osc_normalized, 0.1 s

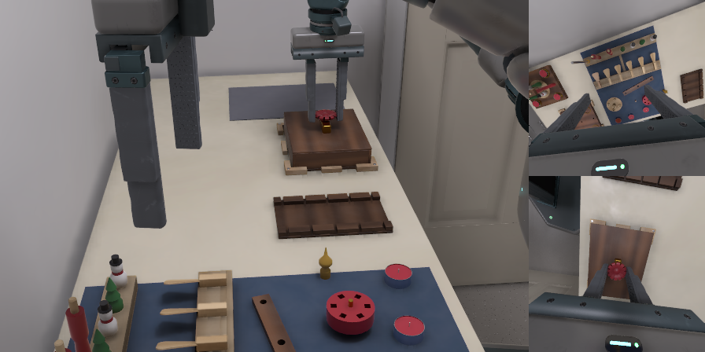R 467 -241 71, 0 0 -100, 98 17 0, 42. L 583 431 303, 0 0 -100, 0 -100 0, 128. Base. Camera 438 910 563, 11 -87 -48, -99 -12 -3

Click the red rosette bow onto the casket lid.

[0.000, 0.000, 0.000, 0.000, 0.000, 0.000, 0.10, 0.000, 0.000, 0.000, 0.000, 0.000, 0.000, -1.00, 0.000, 0.000, 0.000]
